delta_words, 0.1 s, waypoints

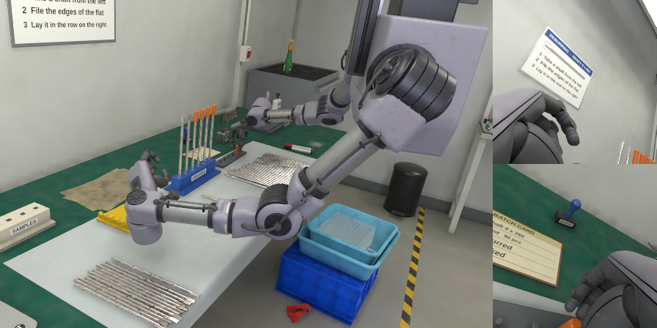R 25 596 1661, 0 100 0, -66 0 75, 26, tips 15 26 124, 22 67 126, 5 67 126, -11 40 66, -27 38 60. L -182 447 1025, 30 9 95, 71 64 -29, 9, tips 15 -29 108, 22 -63 109, 5 -43 74, -11 -40 66, -27 -38 59. Base. Camera 646, 4 38 93, 99 -11 0

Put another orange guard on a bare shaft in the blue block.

R right 0 tipaway 0 close 4t500504500i500496500m500496500r500500500l500500499 L right 0 tipaway 0 close 1t500500500i500500500m500500498r500500500l500500500 B500500500
